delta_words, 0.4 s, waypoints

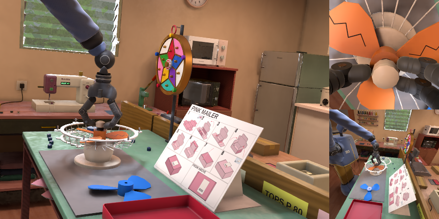R -222 322 1386, 0 100 0, 100 0 -4, 33, tips 0 -29 158, 15 26 160, -15 26 160. Base. Camera 1333, 2 16 99, 99 -10 0

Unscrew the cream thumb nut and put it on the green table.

R cw 15 open 2t500499500i500501500m500502500 B499501500
